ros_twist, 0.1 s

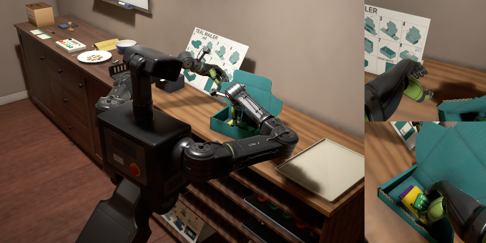R 535 -23 44, 0 -1 -100, 97 26 0, 41, tips 15 18 124, 21 74 126, 4 74 126, -12 74 122, -27 70 109. L 665 156 137, 22 -67 -71, -95 -31 0, 47, tips 15 -16 124, 21 -78 125, 4 -78 125, -13 -79 121, -27 -80 109. Base. Camera -675 -811 878, 64 59 -50, 67 -74 -1

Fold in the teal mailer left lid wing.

right_twist: {linear: {x: 0.004, y: 0.004, z: -0.008}, angular: {x: 0.00, y: 0.00, z: 0.00}}
right_gripper: {position: 0.026}
right_thumb: {thumb_x: 0.005, thumb_y: 0.021, thumb_z: -0.002}
right_index: {index_x: 0.002, index_y: -0.017, index_z: -0.007}
right_middle: {middle_x: 0.000, middle_y: 0.000, middle_z: 0.000}
right_ring: {ring_x: 0.000, ring_y: 0.000, ring_z: 0.000}
right_little: {little_x: 0.000, little_y: 0.000, little_z: 0.000}
left_twist: {linear: {x: -0.003, y: -0.024, z: 0.006}, angular: {x: 0.00, y: 0.00, z: 0.00}}
left_gripper: {position: 0.047}
left_thumb: {thumb_x: 0.000, thumb_y: 0.000, thumb_z: 0.000}
left_index: {index_x: 0.000, index_y: 0.000, index_z: 0.000}
left_middle: {middle_x: 0.000, middle_y: 0.000, middle_z: 0.000}
left_ring: {ring_x: 0.000, ring_y: 0.000, ring_z: 0.000}
left_little: {little_x: 0.000, little_y: 0.000, little_z: 0.000}
cmd_vel: {linear: {x: 0.000, y: 0.000}, angular: {z: 0.00}}
